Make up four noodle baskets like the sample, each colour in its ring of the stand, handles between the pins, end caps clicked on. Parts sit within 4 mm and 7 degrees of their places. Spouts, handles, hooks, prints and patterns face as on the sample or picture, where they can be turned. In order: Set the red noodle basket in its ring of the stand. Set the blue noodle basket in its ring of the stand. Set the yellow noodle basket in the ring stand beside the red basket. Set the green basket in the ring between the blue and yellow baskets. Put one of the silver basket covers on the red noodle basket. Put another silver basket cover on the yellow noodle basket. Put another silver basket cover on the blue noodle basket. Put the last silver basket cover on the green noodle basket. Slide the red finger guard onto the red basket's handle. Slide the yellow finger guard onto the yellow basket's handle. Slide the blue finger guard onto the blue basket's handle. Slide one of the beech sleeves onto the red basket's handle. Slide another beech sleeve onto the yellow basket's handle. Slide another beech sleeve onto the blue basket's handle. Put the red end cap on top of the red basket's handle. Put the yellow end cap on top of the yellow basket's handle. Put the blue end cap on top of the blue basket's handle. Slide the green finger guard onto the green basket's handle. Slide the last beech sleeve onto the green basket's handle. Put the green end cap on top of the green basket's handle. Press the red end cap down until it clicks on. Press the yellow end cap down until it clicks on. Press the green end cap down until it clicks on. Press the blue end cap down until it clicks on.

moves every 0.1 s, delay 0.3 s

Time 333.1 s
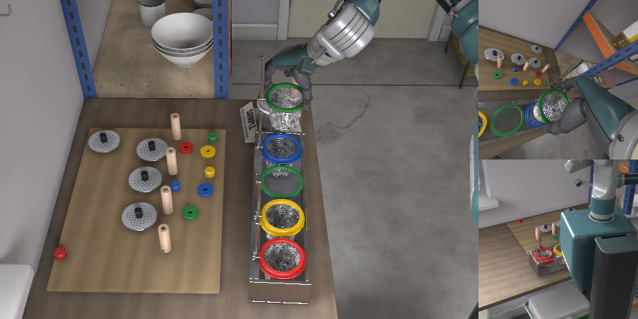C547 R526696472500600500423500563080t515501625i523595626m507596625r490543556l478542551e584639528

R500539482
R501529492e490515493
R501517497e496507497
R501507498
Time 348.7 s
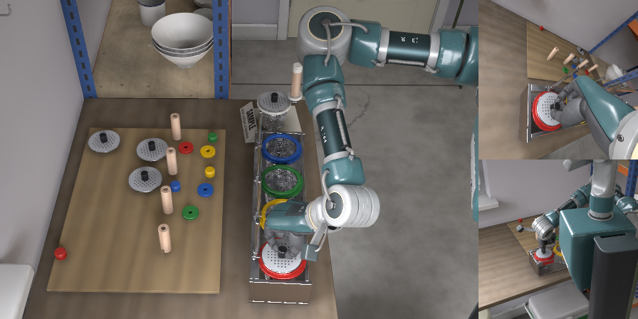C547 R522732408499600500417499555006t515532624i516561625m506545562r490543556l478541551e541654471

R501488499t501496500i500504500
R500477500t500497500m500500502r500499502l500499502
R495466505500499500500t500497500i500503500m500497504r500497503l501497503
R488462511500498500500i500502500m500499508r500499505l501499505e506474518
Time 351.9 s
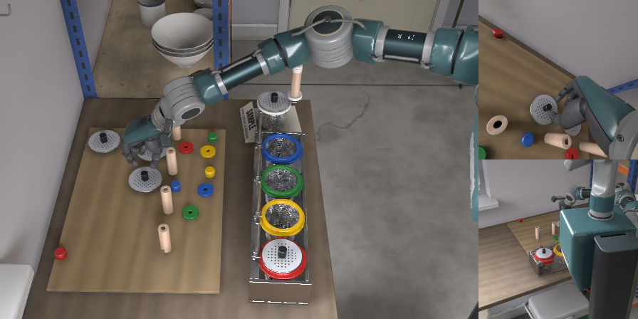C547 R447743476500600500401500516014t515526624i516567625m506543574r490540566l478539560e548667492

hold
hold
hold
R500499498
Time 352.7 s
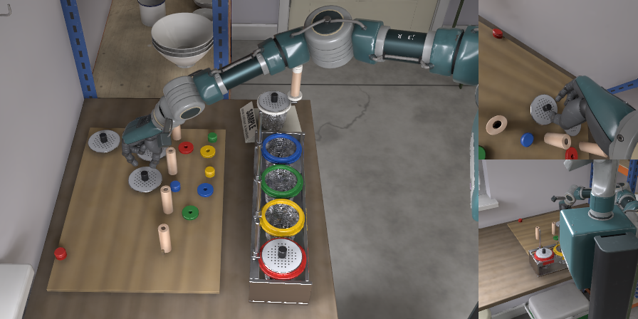C547 R447742476500600500401500517014t515526624i516567625m506543574r490540566l478539560e548667492

hold
R501510496
R501519494501501501500
R502522494
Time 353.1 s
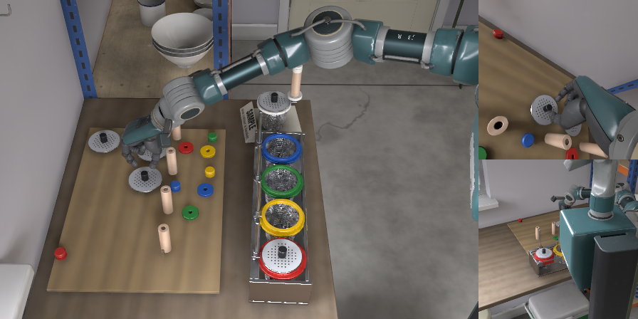C547 R447742476500600500401500517014t515526624i516567625m506543574r490540566l478539560e548667491

R501514497
R502507499500500500500
hold
hold
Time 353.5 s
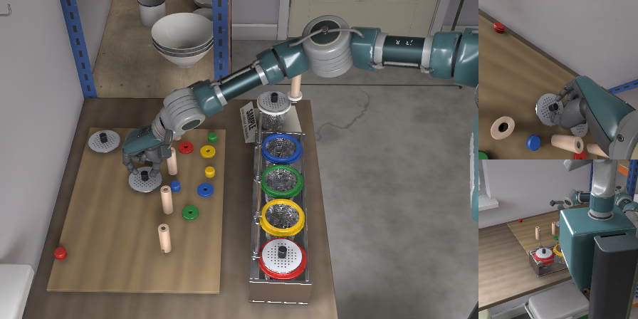C547 R447750474500600501402499517014t515526624i516567625m506543574r490540566l478539560e548672488

hold
hold
Rt500504500i500495500
Rt500510500i500491500
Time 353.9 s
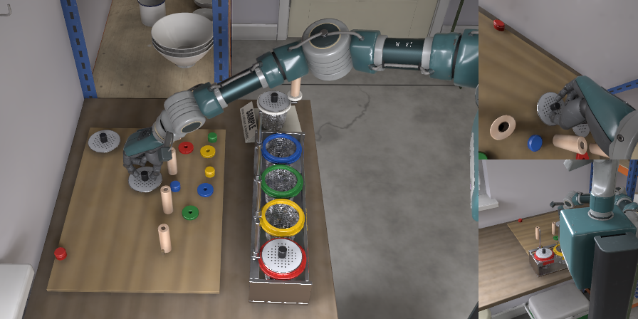C547 R447750474500600501402499517014t515526624i516567625m506543574r490540566l478539560e548672488

Rt500503500i500497500
Rt500499500i500499500
Rt500501499i500496499
Rt501507499i501492498m500500498r500500498l500500498
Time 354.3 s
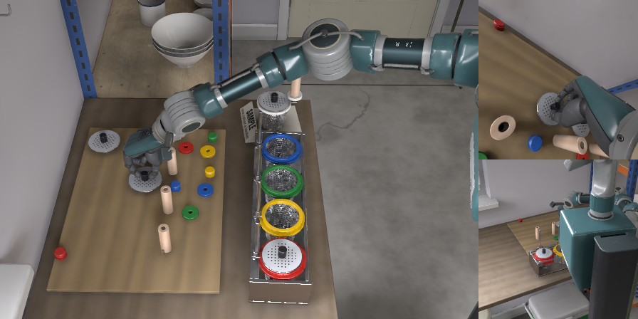C547 R447750474500600501402500517006t515532624i516562626m507543574r490540566l478539560e548672488

Rt501511497i502489496m500500497r500500497l501500497
Rt501511497i502490497m500500497r500500497
R502493498t501511497i502490497m500500497r500500497l501501497
R502482498i501489497m500500497r500500497
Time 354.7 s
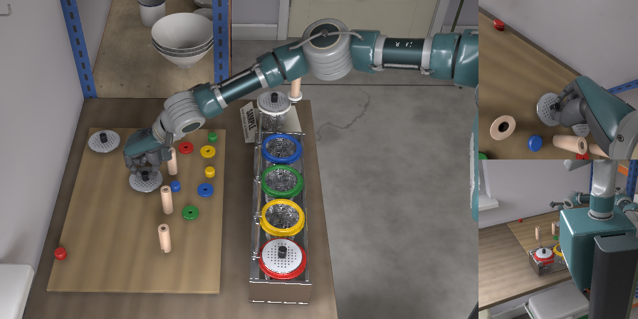C547 R447750474500600501402500517004t515532624i516559625m507544572r490540564l479539558e548672488

R501466499m500500497r500500497l500500498e500479508
R502452499t501511497m500500497r500500497l500500498e500470511
R507444497500501500500
R514443493500503500500i502489496m500500497r500501498l500501498
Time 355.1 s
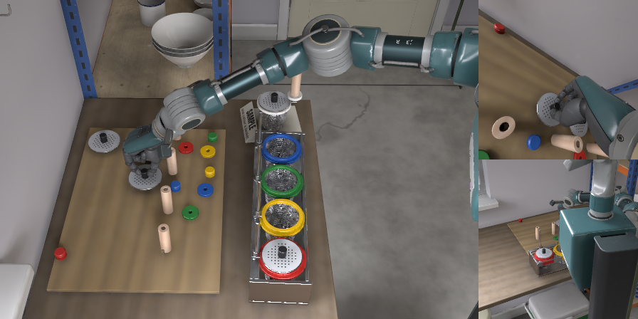C547 R447744474500600501402499517004t515532624i516559625m507544569r490540560l479540555e548668490

R522446490500505499500
R529450486500507499500m500500497r500501498l500501498e512463517
R536456484500509499500
R542462483501509500500
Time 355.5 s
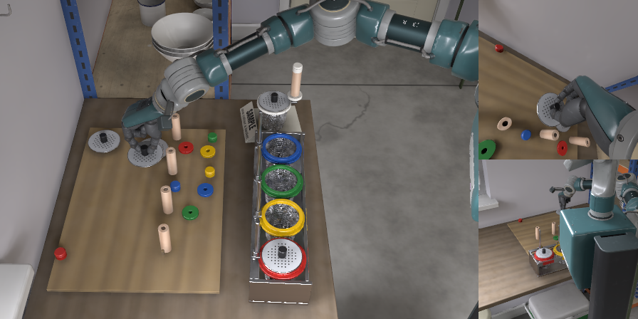C547 R451722472499600501402499521004t515532624i516559625m507544565r490541558l479540552e551654498

R547469482501510499500m500501499r499502499l500501499
R550474481500510499500e515477513
R552480481500511499500e514478510
R554484481500511499500e512480507
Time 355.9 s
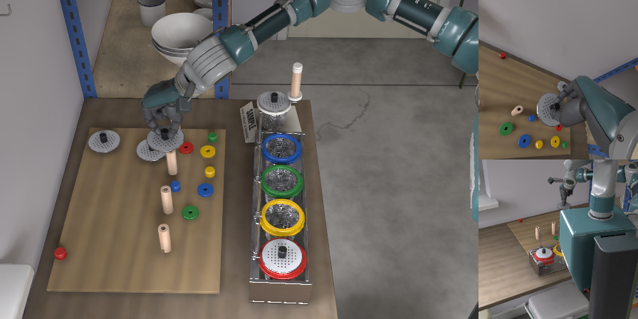C547 R467707466499600501406499533004t515532624i516559625m507544563r490542556l478541551e557640505

R555488480500511499500e510484505
R555491479500511499500e507487502
R556495479500511499500e504489499
R556497478500512499500e500490495
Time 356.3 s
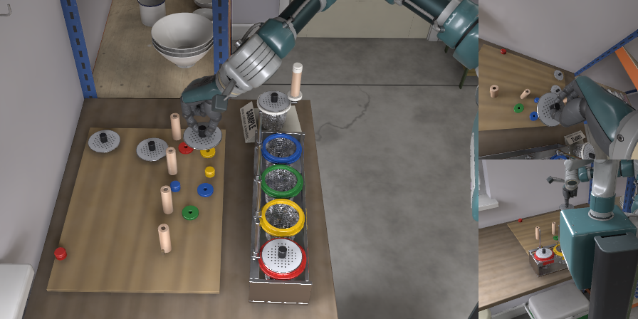C547 R488699459499600500412499547005t515532624i516559625m507545563r490543556l478542550e563632509

R555500477500513499500e495491489
R554503476501514499500
R550510474500515499500
R544520471500516499500
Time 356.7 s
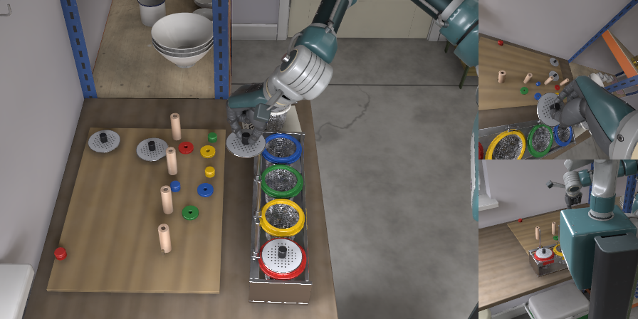C547 R509698450499600500421499561005t515532624i516559625m507545563r490543556l478542550e563627507

R532532472500516499500
R517544474500515499500e470525462
R504548479500513499500
R497546484500510499500
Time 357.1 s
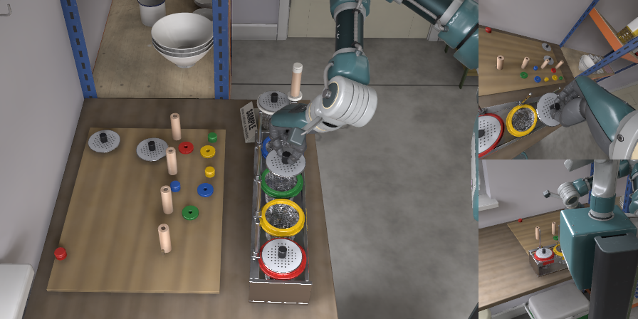C547 R527705440499600500435499576005t515532624i516559625m507545563r490543556l478542550e555630497

R496536490500506500500
R498524495
R500511498
R501504499
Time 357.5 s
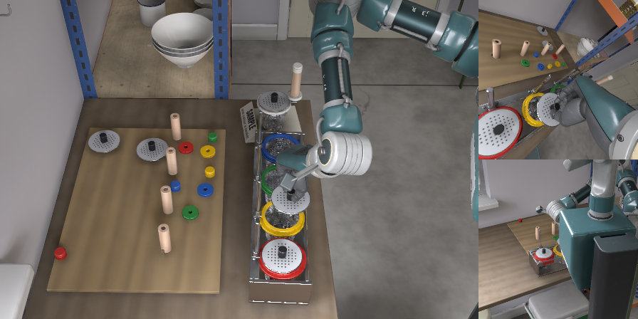C547 R527721434500600501446500584005t515532624i516559625m507545563r490543556l478542550e547639487

hold
hold
hold
hold
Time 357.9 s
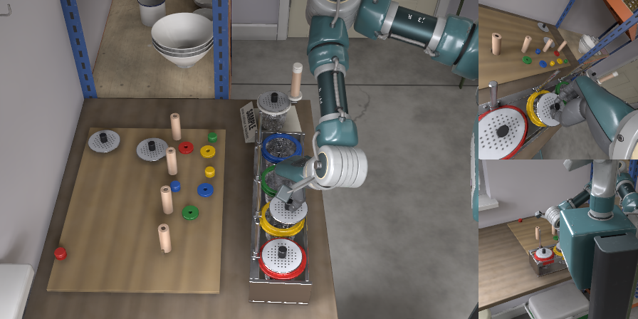C547 R526726433500600500447499585005t515532624i516559625m507545563r490543556l478542550e546644485

R495505500499501500500
R491511500499502500500
R492513500
R497511499
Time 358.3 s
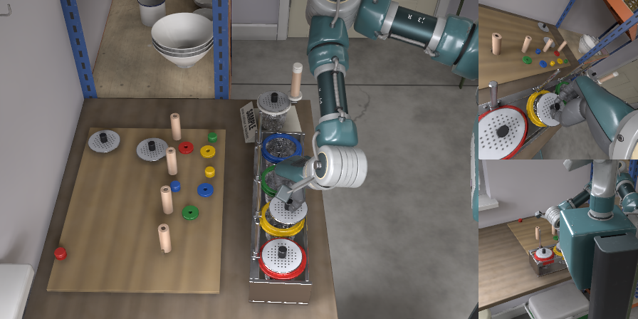C547 R526727433500600500447500585005t515532624i516559625m507545563r490543556l478542550e546644485

hold
hold
hold
hold
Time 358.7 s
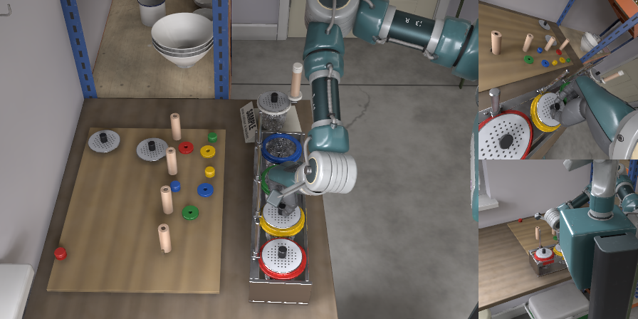C547 R523731434500600500448500586005t515532624i516559625m507545563r490543556l478542550e545647485

hold
hold
R501500499
R500501499
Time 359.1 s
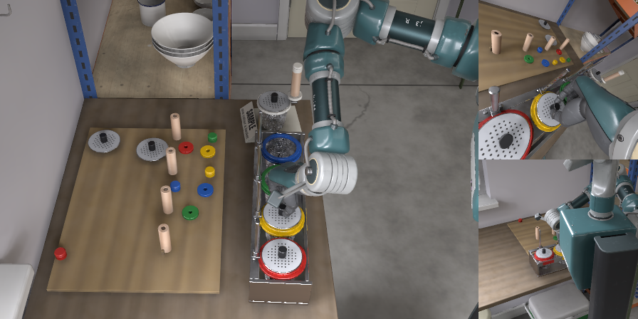C547 R523731434500600500448500586005t515532624i516559625m507545563r490543556l478542550e545647485

hold
hold
hold
Rt501506498i501495498
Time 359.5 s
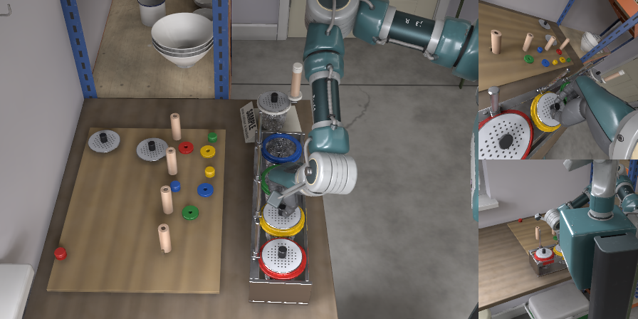C547 R523732434500600499448500586005t515532624i516559625m507545563r490543556l478542550e545647485

R501501499t500501500i500499500
Rt500499500i500501500
R501501499t500498500i500501500
Rt500498500i500502500
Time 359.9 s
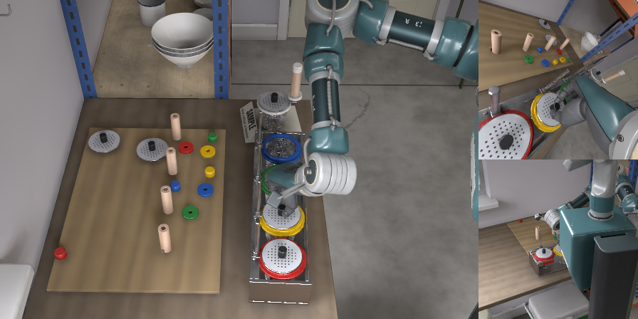C547 R523732434500600500448500586005t515532624i516560625m507545563r490543556l478542550e545647485

R501498499t500497500i499503500
R501487499t500495500i499506500m500498503r500500503l500499503e502489502
R500473500t500497500m500498505r500499504e504481503
R494460505500498500500m500499507r500498507l501498506e509473510
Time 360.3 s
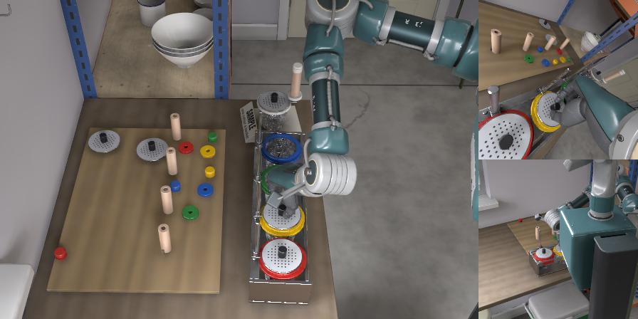C547 R523732434500600500448500586009t515529624i516562625m507545563r490543556l478542550e545648485

R486454512500497500500l501499503e514470519
R475458524500495500500i500501500r500501503l501498503e519474527
R468468532500493500500m499500502r500500502l501499503e522480533
R463481539500491500500m499500502r500500502e522490534
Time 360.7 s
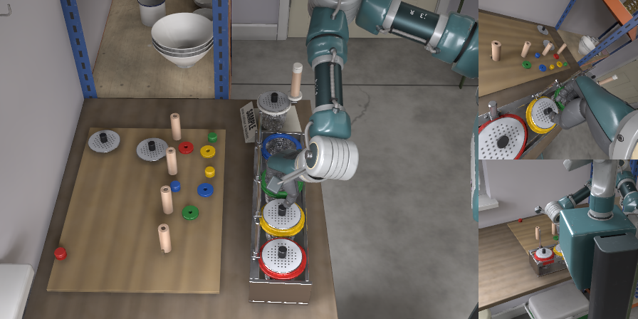C547 R521718436500600499447500585014t515526624i515567625m507543570r490541563l478540556e549638489

R462491542500490500500m500500502r500499502e521497532
R461499544500490500500m500500502l500500501e519503529
R462503544500490500500m500500502e517507525
R462506543501491501500m500501502e514511522
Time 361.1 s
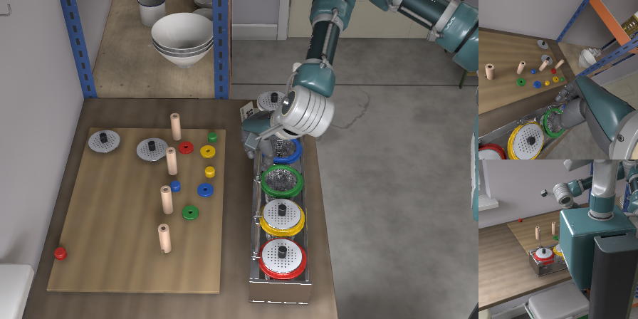C547 R508709449500600499439501579014t515526624i515568625m506543572r490541565l479539559e555632499

R462509542501491501500e510513517
R460512541500490501500e506513512
R459515540500490501500e503515508
R458518537500491501500e498518503
